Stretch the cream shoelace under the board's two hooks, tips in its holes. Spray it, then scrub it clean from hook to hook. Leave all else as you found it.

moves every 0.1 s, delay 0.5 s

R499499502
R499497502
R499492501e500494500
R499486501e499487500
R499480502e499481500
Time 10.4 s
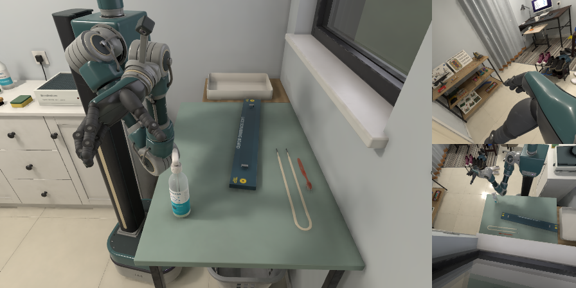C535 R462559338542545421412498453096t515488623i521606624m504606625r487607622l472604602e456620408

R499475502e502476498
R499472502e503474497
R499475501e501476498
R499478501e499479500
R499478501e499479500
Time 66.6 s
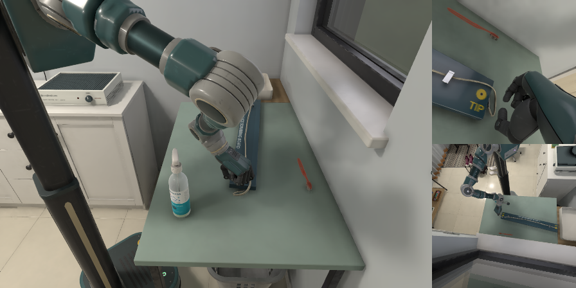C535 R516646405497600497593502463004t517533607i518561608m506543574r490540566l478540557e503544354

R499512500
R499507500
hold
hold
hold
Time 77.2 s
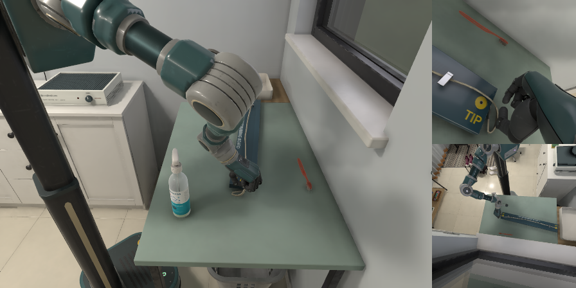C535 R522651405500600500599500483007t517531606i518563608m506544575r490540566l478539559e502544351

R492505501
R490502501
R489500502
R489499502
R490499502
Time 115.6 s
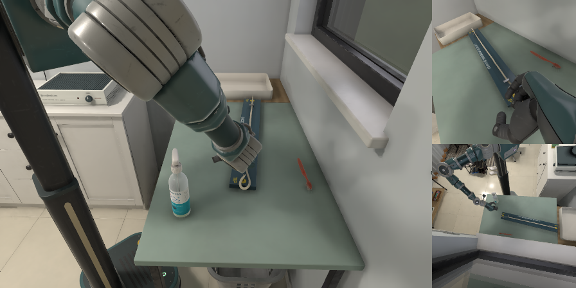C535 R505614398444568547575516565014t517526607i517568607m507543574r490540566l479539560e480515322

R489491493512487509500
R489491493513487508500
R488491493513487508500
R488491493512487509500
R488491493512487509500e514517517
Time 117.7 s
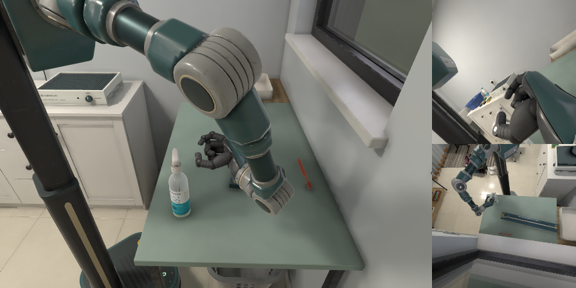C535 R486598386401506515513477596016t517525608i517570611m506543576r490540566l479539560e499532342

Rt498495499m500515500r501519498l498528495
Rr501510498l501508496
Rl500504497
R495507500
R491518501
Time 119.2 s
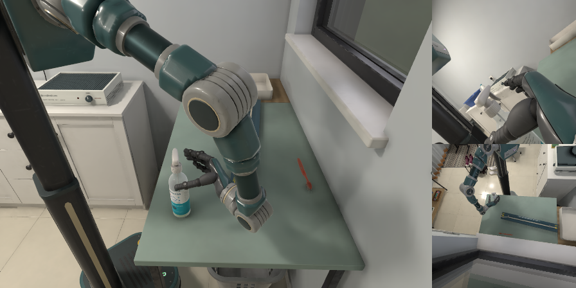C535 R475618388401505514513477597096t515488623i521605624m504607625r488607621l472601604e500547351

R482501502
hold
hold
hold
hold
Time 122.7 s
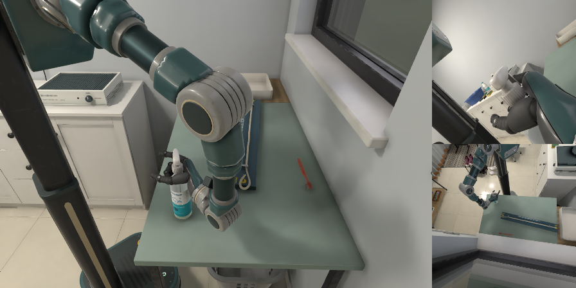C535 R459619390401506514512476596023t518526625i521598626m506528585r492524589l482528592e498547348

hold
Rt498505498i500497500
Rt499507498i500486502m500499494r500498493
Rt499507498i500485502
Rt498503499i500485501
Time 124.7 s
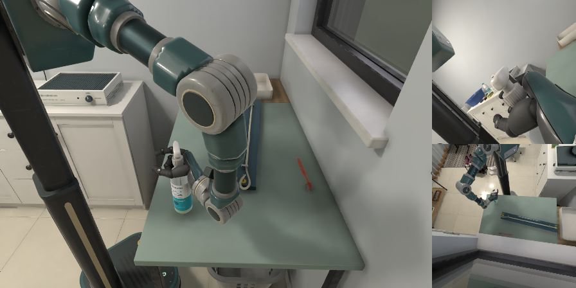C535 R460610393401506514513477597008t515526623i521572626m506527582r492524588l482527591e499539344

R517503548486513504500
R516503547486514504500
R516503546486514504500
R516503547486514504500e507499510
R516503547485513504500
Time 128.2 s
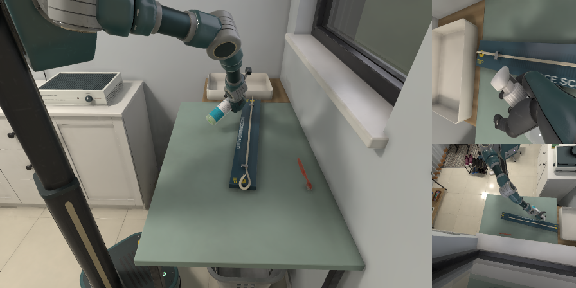C535 R515632533452534581570570513008t514526623i521571626m506527582r492524587l482527591e501541436

hold
R497499498
hold
Rt500510501i500491500
Rt500512501i500493501
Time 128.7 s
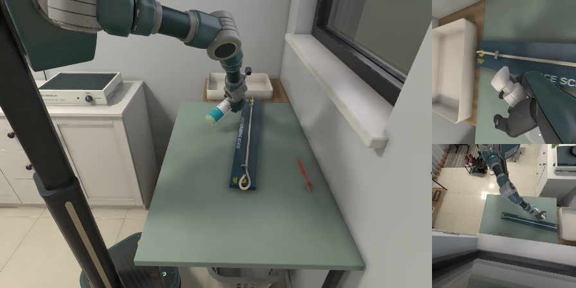C535 R515632532452534581570570513008t514526623i521571626m506527582r492524587l482527591e501541435

Ri500495501
Rt498509500i501500501
Rt497508499i501500500
Rt497507499
Rt497508499i500498499
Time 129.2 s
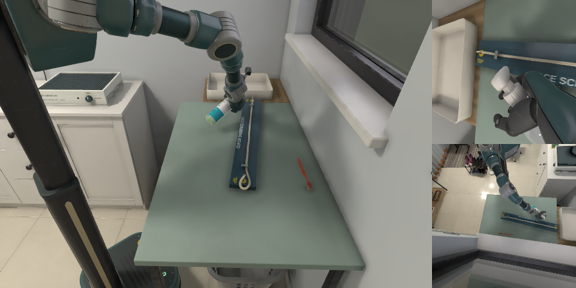C535 R515632532452534581570570513004t515528625i521567627m506527582r492524587l482527591e501542435

hold
hold
Ri500499500
Rt498510499
hold
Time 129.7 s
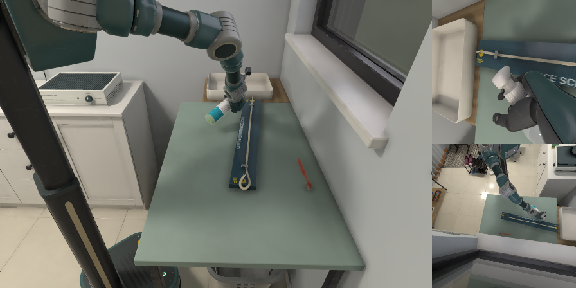C535 R515632532452534581570570513005t516528626i522568628m506528582r492524587l482527591e501542435

hold
Rt500522494i499491498
Rt501529491i499492500
Rt501526492
Rt497514495i500498500r500498493l508497494
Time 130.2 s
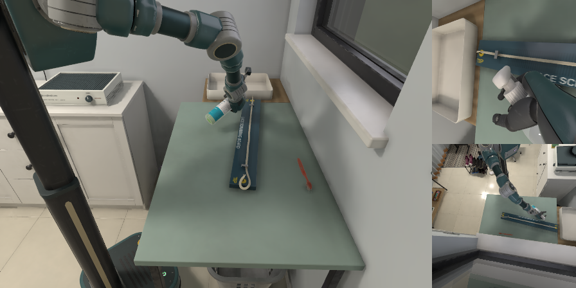C535 R515632532452534581570570513006t516527627i522568627m506528582r492524587l482527591e501542435

Rt493504499m500498494
Rt491500500
Rt491499500i501499500l509497494
hold
hold
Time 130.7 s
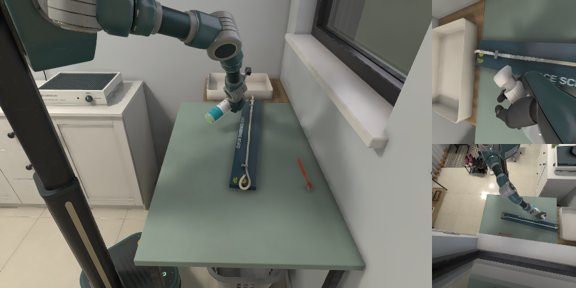C535 R515632532452534581570570513000t519543622i521563628m506528582r492524587l482527591e501542435

Rt492491499i500506500
Rt492487498i499507499
Rt493487498i498507500
Rt495487498i498504500
Rt498492499i499499500
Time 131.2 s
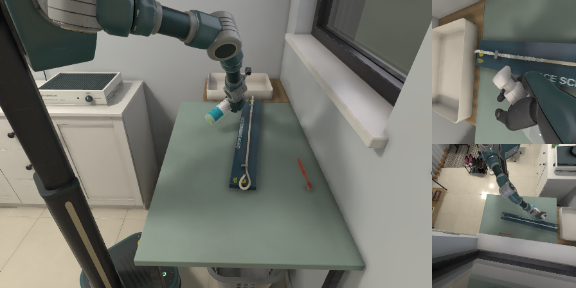C535 R515632532452534581570570513000t516536624i522565627m506527581r492524587l482527591e501542435

Rt501501501i500494500
hold
hold
Rt500502500i500498500
Rt499501500
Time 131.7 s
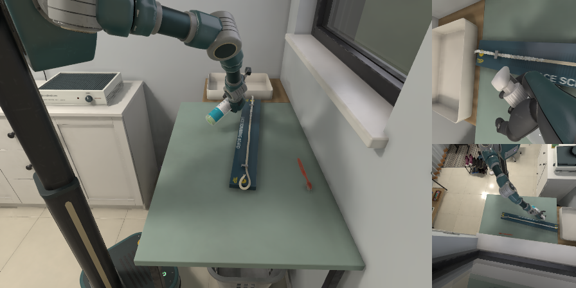C535 R515632532452534581570570513017t509518622i520573627m506526581r492523586l482526591e501542435

Ri500499500
hold
R497499497t498500500
R495499489499501500500
R492500480499503501500
R491500472499504501500
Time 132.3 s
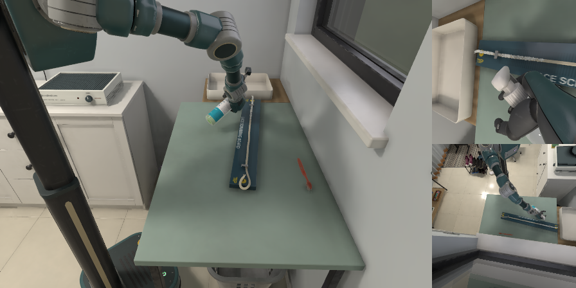C535 R515632532452534581570570513013t510520623i521569627m506526581r492524586l483526591e501542435

R491498468500504500500
R491497467500504500500e501532442
R490497468500505500500e496526450
R491497471500505500500e494521459
R493498477e493516467
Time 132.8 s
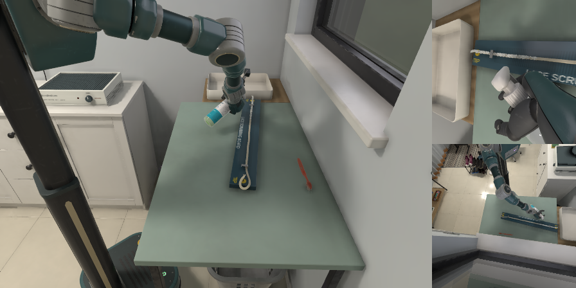C535 R513633526455534582570571509014t509519623i521569628m506526581r492523586l483526591e506548421

R496498488500502500500e496508483
Re499501496
R499500501500500500500
hold
hold
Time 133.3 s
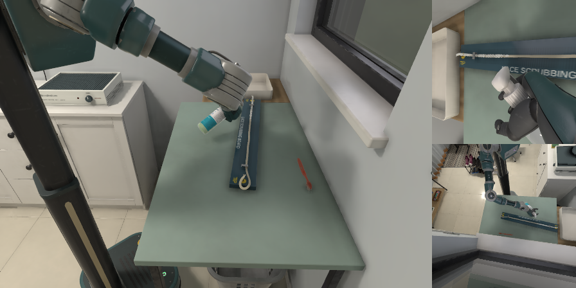C535 R510632510461535585571570504014t509519623i521569628m506526581r492523586l483526591e504562395

hold
R498499499
R499499500
hold
hold
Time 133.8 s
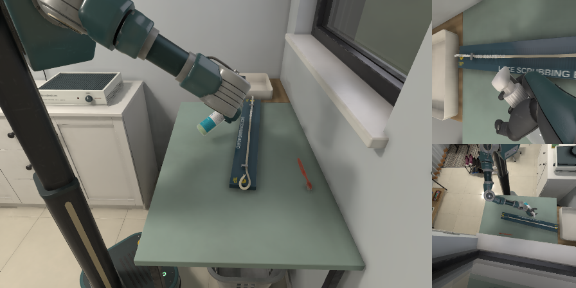C535 R510632509461534586571570504014t509519623i521569628m506526581r492523586l483526591e503563394

hold
Rt502509501i500491498
Rt503514501i500490499
Rt502513501
Rt499508500i501498500
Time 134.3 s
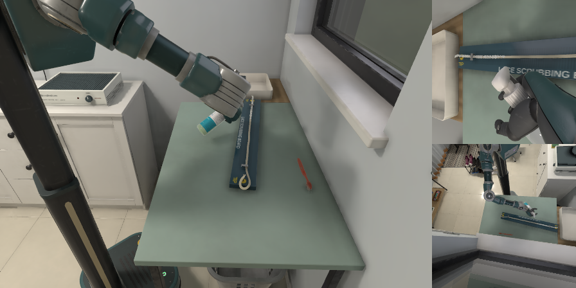C535 R510632509462534586571570504014t509519623i521569628m506526581r492523586l483526591e503562394

Rt497504500i501500500l509497494
Rt496503499i500501500
Rl509497493
hold
hold
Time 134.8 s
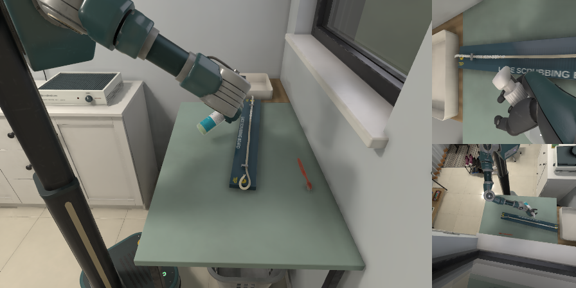C535 R510632509462534586571570504004t512525625i521562627m506527581r492523586l482527591e503562394

hold
Rt501517499i500486496
Rt501518498
Rt501517499i500489497
Rt498512499i500499500
Rt496509499i500503501m500498494l509497492
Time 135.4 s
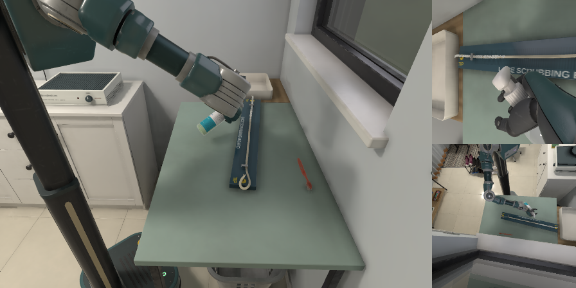C535 R510632509462534586571570504007t510524624i521564627m506527581r492523586l483527591e503562394

Rt495509498
Rt495510498
hold
hold
Rt493488498i500507500
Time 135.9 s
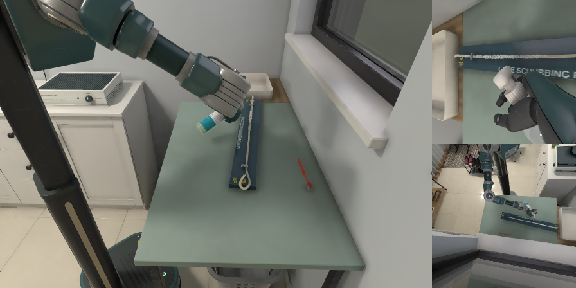C535 R510632509462534586571570504000t513527626i521556625m506528581r492524586l483527591e503562394

Rt494488497i499507500
Rt495489496i498507499
Rt498494497i498507499
Rt499495499i499507499m500500495
Rt501498502i501508500
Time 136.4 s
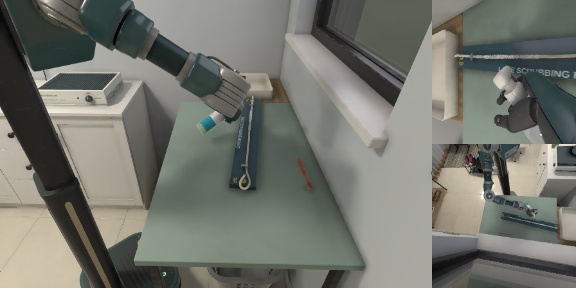C535 R510632509462534586571570504009t509520625i522562626m506527580r492523586l483527590e503562394

hold
hold
hold
R496499488500502500500e495507485
R493499475500504500500i501496501e491513469
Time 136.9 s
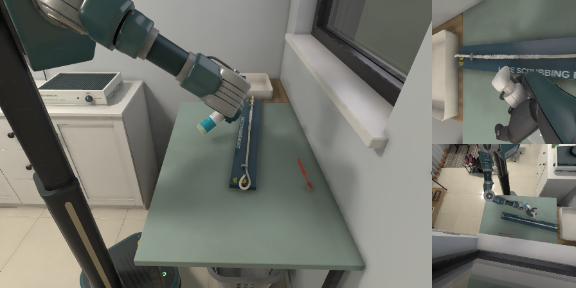C535 R510632509462534586571570504023t507511623i520572625m507527580r492523586l483527590e503562394

R490500460499505500500e485516456
R489498456500506500500e479517452
R491499461500506500500i500498500e478514457
R493499472500504500500i500498500
R496499486i500497499
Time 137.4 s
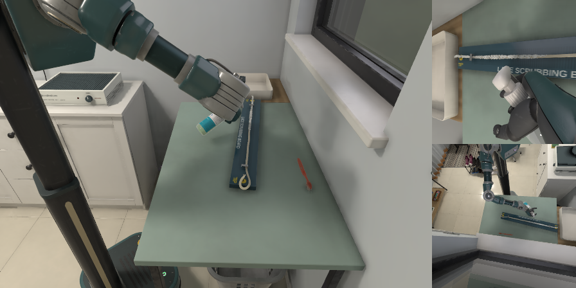C535 R509632503465534587571570502024t508511624i521573625m507527580r492523586l483527590e501565387

R497500496499501501500
hold
hold
R499499499500500500500
R499499499
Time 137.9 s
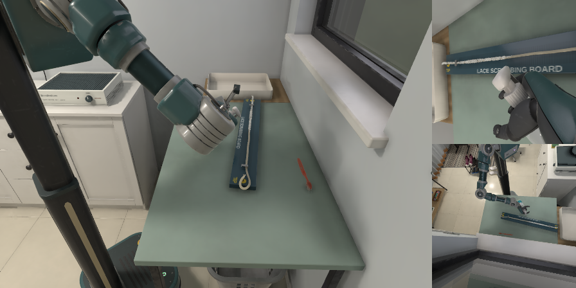C535 R506632488471534589572570497022t508511624i522570626m507527580r492523586l483527590e493571369

Rt504515500i500493501
Rt504516500
Rt503513500
Rt498502500i500498500
Rt496497500l509497492
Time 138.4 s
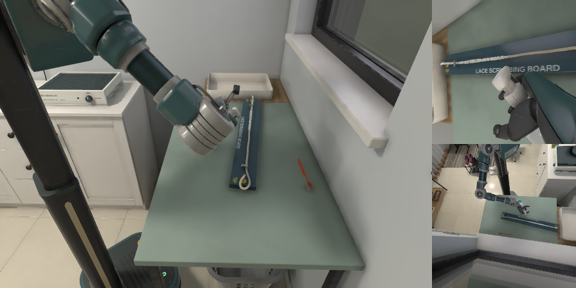C535 R506632488471534590571570496022t508511624i522568625m507527580r492523586l483527590e492571369

Rt495496500
Rt496498500
hold
hold
hold
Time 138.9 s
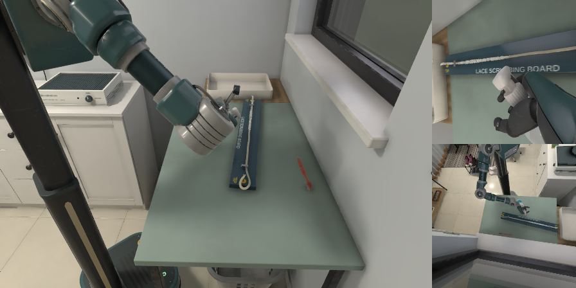C535 R506632488471534590571570496011t510520625i522564626m507527580r492523586l483527590e492571369

Rt503520499i499488496
Rt503521499i499486495
Rt502518499i499489496
Rt497507500i500498500l509497491
Rt494502500i500503502m500499494r500498493l510497491
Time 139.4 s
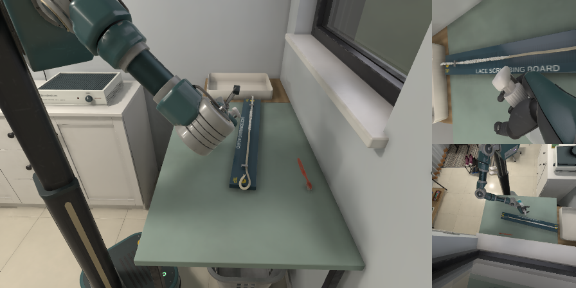C535 R506632488471534590571570496015t508515625i522564626m507527580r492523586l484527590e492571369

Rt493502500
Rt494504499
hold
hold
Rt504533491i499486494
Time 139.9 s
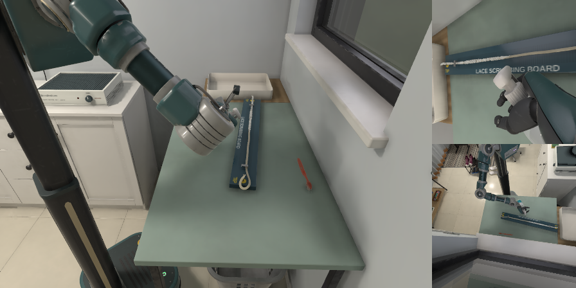C535 R506632488471534590571570496003t510523626i521555624m507528580r492523586l484527589e492571369

Rt505535489
Rt506534488i499490496
Rt506531483i500501500
Rt506530482i501502501r500498493
Rt507529481
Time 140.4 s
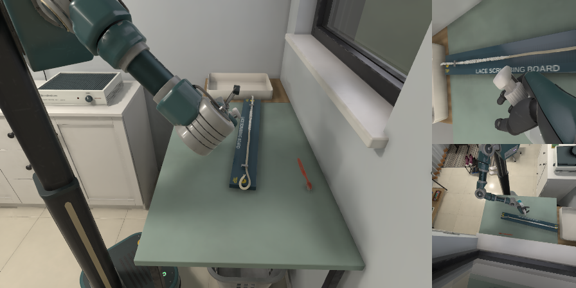C535 R506632488471534590571570496002t509524625i521555624m507528580r492523586l484527590e492571369

Rt506527479i500494498
Rt505525478i499491497
hold
hold
hold
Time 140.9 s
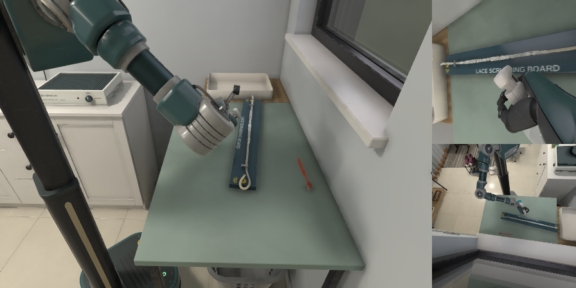C535 R506632488471534590571570496000t519549615i522556624m507529579r493523586l484527589e492571369

hold
R498500500
hold
hold
Rt500517487
hold
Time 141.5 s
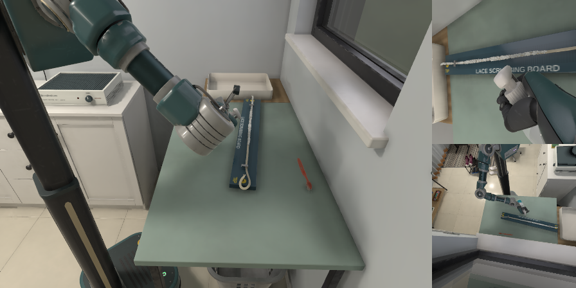C535 R506632488471534590571570496000t523557608i522559625m506529580r493523586l484527589e492571369

Rt496505498i500500499
Rt488475514i499507500
Rt487471514
Rt484470511i498507499
Rt483468504i498507499
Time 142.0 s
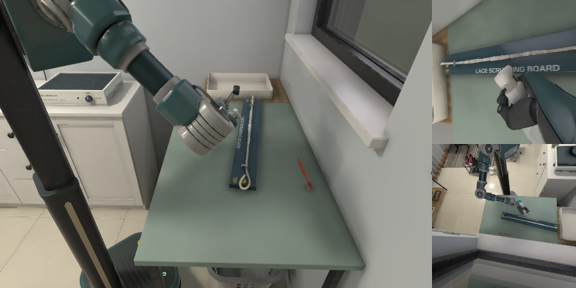C535 R506632488471534590571570496000t524556606i522559625m506529580r493524586l483527590e492571369

Rt486473502i499507499l511497491
Rt491479501i501508500
Rt500493501i502502501l509497492
Rt503502501i502499501
hold
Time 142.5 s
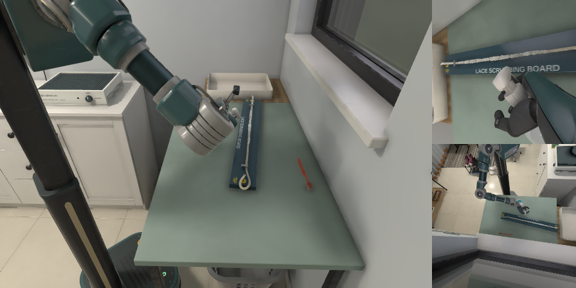C535 R506632488471534590571570496007t513525621i521567624m507527579r492523585l483527590e492571369

hold
hold
hold
R496499489500502500500e491504487
R494499475499504500500e483506474
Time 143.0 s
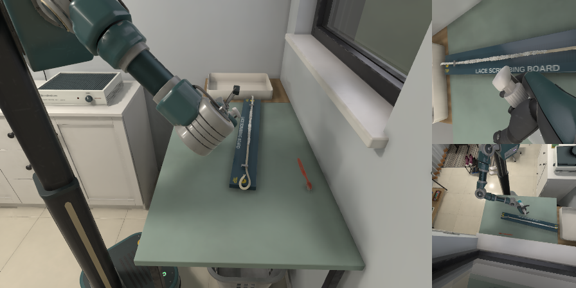C535 R506632488471534590571570496032t505503623i522573625m507527579r493523585l485527589e492571369

R491500461499505500500e476505462
R490498456500506500500e473502459
R491499461500506500500e473501464
R493499471500504500500e478500474
R496500486500502500500
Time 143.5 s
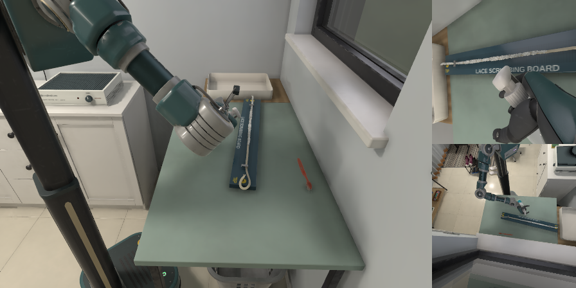C535 R506632485473534590571570495030t506505624i522572625m507527579r493523585l485527589e489573364

hold
hold
hold
Rt503508500i499494501
R498499499t504517500i500492500
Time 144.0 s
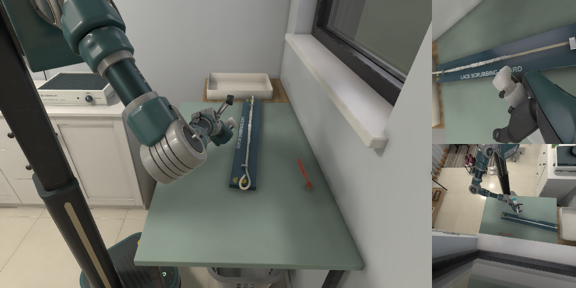C535 R502632467480534592571570489030t506505624i522572625m507527579r493523585l485527589e477573349

Rt503515500i500486496
Rt500506501i500486496
Rt497497500i500486495
Rt496494500i499487494l510497491
Rt496497500i499487494
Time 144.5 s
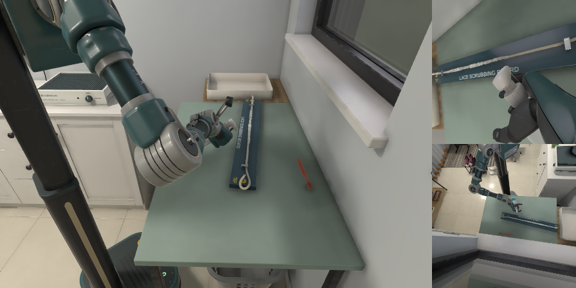C535 R502632467481534592571570489025t508508624i522570625m507527579r493523585l485527589e476574349

Ri498488493r500499494
Rt498502500i498489492
Rt499503500i498491494m500501496
hold
hold
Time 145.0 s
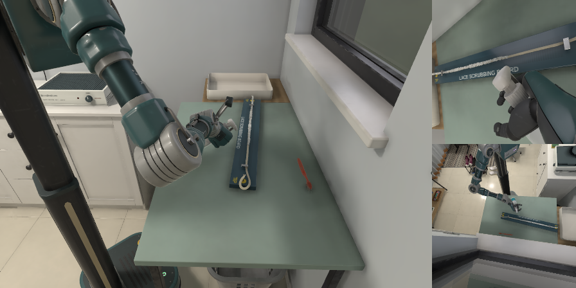C535 R502632467481534592571570489012t507512624i522550618m507527579r493523585l485527589e476574348

Rt502507500i500496495
Rt504518500i499495495
hold
Rt501510500i500498499
Rt497501500l510497490
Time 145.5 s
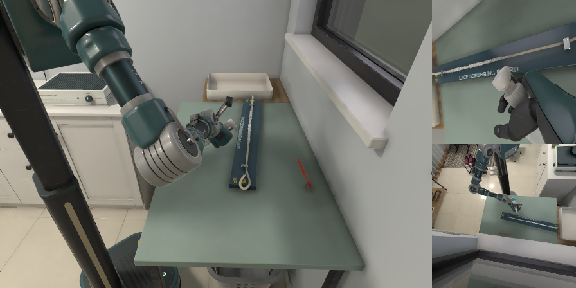C535 R502632467481534592571570489006t506511624i520538611m507527579r493523585l485527589e476574348

Rt494498500i500501500
Rt493498499l511497490
hold
hold
hold
